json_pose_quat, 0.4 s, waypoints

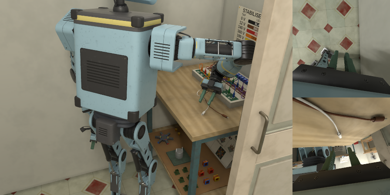R 216 -378 891, -79 14 -59, -17 -99 0, 40. L 34 288 474, -15 21 -97, 88 47 -4, 20. Base. Camera -1049 -660 1682, 76 38 -52, 44 -90 -2
{"right": {"position": [0.216, -0.378, 0.891], "rotation": [0.040, -0.889, 0.075, 0.449], "gripper": 0.040}, "left": {"position": [0.034, 0.288, 0.474], "rotation": [0.121, -0.514, -0.848, -0.051], "gripper": 0.020}, "base": [0.000, 0.000, 0.000]}

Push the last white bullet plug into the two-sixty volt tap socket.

{"right": {"position": [0.208, -0.380, 0.873], "rotation": [0.031, -0.882, 0.061, 0.467]}}
